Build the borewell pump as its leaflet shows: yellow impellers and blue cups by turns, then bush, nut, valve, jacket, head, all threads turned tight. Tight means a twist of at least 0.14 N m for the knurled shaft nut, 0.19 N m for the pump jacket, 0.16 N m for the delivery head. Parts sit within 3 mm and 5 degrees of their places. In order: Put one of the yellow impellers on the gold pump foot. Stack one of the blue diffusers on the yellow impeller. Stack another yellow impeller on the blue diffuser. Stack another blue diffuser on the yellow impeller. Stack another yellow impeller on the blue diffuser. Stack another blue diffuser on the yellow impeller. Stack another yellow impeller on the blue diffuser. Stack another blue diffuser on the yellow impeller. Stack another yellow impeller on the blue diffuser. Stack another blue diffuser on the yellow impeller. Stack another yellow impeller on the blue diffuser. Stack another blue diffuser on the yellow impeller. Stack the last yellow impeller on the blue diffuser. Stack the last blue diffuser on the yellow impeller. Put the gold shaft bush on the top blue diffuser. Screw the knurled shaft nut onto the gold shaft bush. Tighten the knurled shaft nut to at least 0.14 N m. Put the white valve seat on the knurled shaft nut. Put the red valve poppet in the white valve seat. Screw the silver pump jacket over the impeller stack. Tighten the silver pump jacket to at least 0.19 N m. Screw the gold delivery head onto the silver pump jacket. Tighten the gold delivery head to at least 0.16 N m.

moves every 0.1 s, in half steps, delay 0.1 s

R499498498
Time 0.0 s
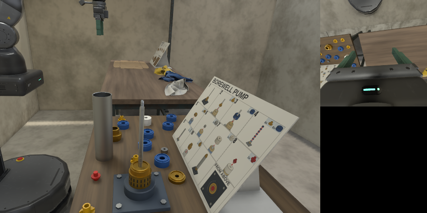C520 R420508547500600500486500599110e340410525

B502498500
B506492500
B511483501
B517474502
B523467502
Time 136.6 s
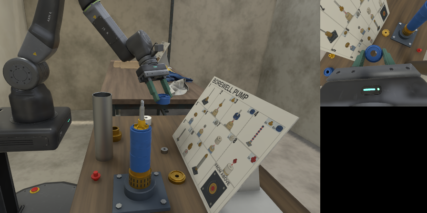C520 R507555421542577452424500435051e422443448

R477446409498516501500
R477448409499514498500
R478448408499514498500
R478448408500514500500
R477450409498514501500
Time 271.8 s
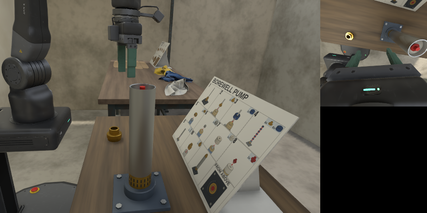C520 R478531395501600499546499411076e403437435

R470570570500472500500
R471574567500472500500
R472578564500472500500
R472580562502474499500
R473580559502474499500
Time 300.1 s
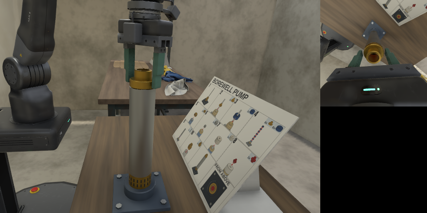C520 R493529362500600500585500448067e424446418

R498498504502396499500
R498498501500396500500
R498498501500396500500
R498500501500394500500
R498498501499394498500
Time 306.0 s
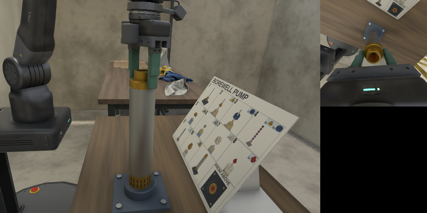C520 R493529362500600500556500417058e423446418

R497498502500562500500
R497498502500524500500
R499498503
hold
R499498503500506500500
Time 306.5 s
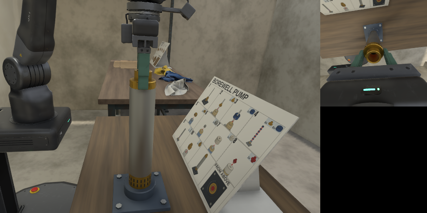C520 R493529362500600500513500401057e423446419

R499498503500524500500
R499498503500544500500
R497498502500538500500
hold
hold
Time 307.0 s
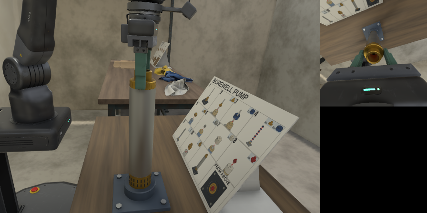C520 R493529362500600500493500400058e424446419

hold
R498498501500504500513
hold
hold
hold
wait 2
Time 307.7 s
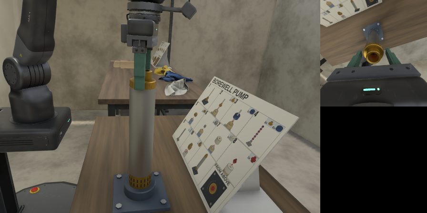C520 R493529362500600500492500400071e424446418

R498488504500500500519
R498468504
R493446504
R486428508
R471422518
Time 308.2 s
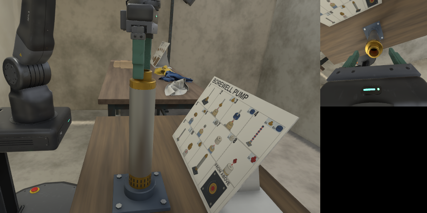C520 R492521362500600500492500400090e422445419

R452426529
R439442538
R435458540
R442472536
R454482528
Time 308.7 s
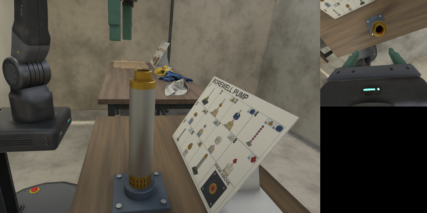C520 R479505371500600500492500400090e408439427

R470490521
R487496510
hold
hold
hold
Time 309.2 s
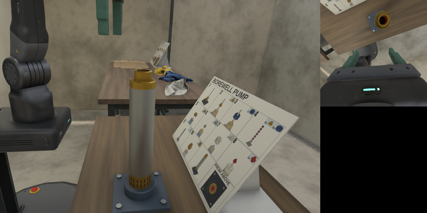C520 R474504374500600500492500400090e401437431

hold
hold
hold
hold
hold
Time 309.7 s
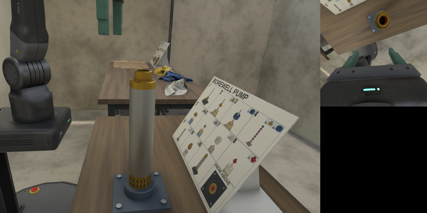C520 R474504374500600500492500400090e401437431

hold
hold
hold
hold
hold
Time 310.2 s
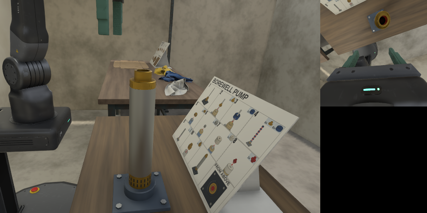C520 R474504374500600500492500400090e401437431

done
